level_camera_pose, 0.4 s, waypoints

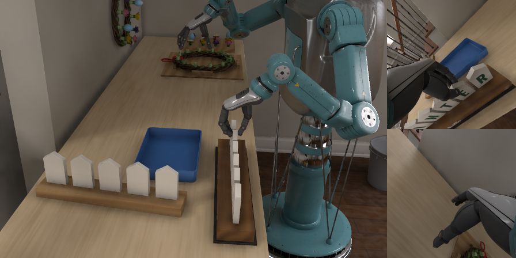R 17 455 1664, 0 100 0, -100 0 -7, 96, tips 15 -12 123, 21 106 124, 4 106 125. L 131 532 1058, 0 100 0, 100 0 -6, 12, tips 15 -33 125, 24 -60 125, 6 -60 126. Base. Camera 658, 1 45 89, 100 -2 0
R504614666500600500400500493096t500500500i500500500m500500500 L533633515500600500600500494012t500500500i500500500m500500500 B500500500

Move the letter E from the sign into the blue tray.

L533636514500600500600500494000t504466484i497517494m499516491
